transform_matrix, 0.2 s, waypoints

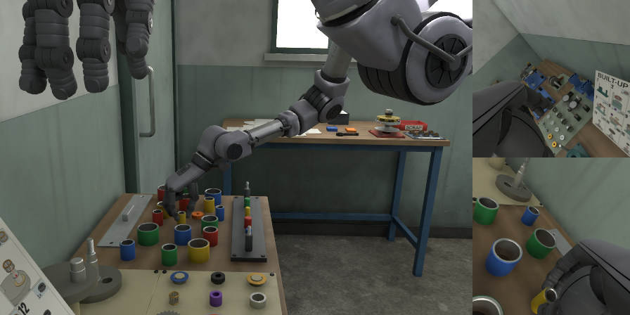R 390 -454 38, 3 0 -100, 100 -6 3, 14, tips 14 30 124, 22 60 126, 5 59 125, -11 40 60, -27 38 55. L 679 185 465, 0 0 -100, -65 -76 0, 96, tips 15 12 123, 26 -105 124, 5 -106 125, -16 -106 122, -40 -102 103. Base. Camera 731 492 484, -45 -85 -27, -88 47 2
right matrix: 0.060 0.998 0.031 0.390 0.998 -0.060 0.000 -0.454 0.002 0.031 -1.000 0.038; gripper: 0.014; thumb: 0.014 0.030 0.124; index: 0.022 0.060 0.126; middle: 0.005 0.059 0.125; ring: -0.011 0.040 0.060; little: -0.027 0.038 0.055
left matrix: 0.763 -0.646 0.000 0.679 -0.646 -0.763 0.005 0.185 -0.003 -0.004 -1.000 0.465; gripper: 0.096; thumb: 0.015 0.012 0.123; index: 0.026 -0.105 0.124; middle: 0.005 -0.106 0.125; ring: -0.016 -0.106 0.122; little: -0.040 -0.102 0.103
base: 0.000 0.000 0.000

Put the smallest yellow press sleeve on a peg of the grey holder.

right matrix: 0.059 0.998 0.032 0.389 0.998 -0.059 -0.001 -0.454 0.001 0.032 -1.000 0.058; gripper: 0.000; thumb: 0.019 0.060 0.113; index: 0.021 0.044 0.120; middle: 0.005 0.047 0.119; ring: -0.011 0.041 0.057; little: -0.027 0.039 0.053
left matrix: 0.762 -0.647 0.001 0.679 -0.647 -0.762 0.004 0.184 -0.002 -0.003 -1.000 0.465
